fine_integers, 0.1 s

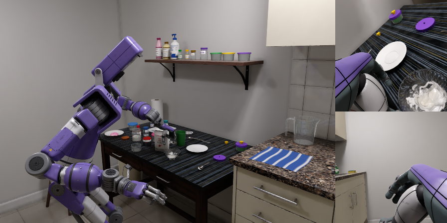R 320 -489 151, 81 -13 -58, 24 -82 52, 35, tips 15 22 124, 24 72 125, 6 72 125, -10 40 66. L 448 282 99, 0 0 -100, -94 -33 0, 32, tips 15 -14 124, 15 -79 125, 6 -43 74, -10 -40 66. Base. Camera 249 -1396 710, 11 97 -23, 99 -12 -2
32018,-48900,15140,24041,6604,11764,3546,1524,2154,12406,2385,7197,12541,608,7204,12539,-996,4026,6595,44837,28250,9887,-25636,18111,9,3236,1496,-1406,12440,1514,-7945,12546,630,-4338,7415,-1004,-4021,6644,0,0,0

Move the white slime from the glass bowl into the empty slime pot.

32054,-48921,15107,24046,6606,11762,3541,1539,2161,12408,2384,7195,12540,605,7207,12536,-996,4048,6539,45600,25613,8587,-25652,18099,27,3260,1502,-1377,12442,1516,-7964,12547,632,-4337,7404,-1079,-4021,6600,4,4,-2
